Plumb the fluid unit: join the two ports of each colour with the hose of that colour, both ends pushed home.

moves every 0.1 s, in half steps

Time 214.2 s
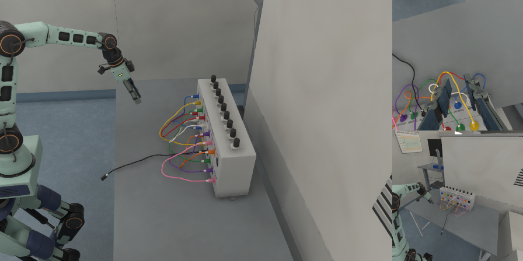C540 R449728575537593506483500599029e360637516

B497504500
hold
hold
R492504483500518502500
R485506466499538506500
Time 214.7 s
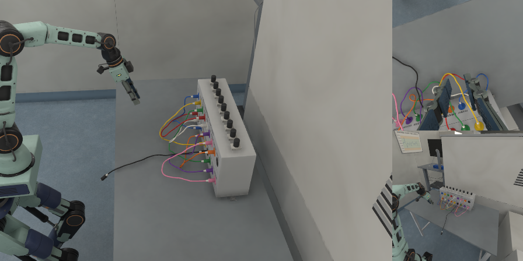C540 R448728573536593503493500600029e359637517

R478508454500554510500
R476512444500564510500
R473512440502570510500
R474512442502568510500
R473514440504570511500
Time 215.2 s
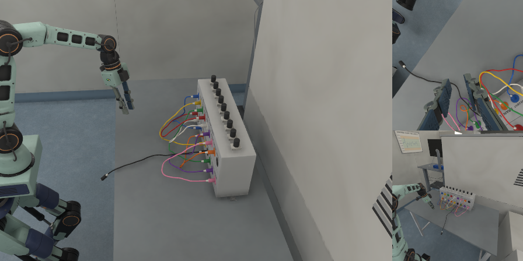C540 R441731558524596486551500586029e358637517

R476516442506570511500
R476516446508568509500
R474520446508568507500
R475524448508568507500
R477526450509568506500
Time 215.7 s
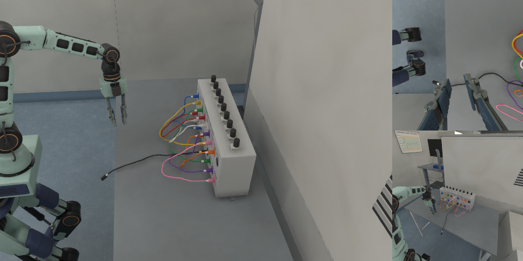C540 R434737543506599484593500537029e358636514

R480530451509568504500
R478532454509566502500
R478534455510568500500
R480538455510568500500
R480540455510568498500
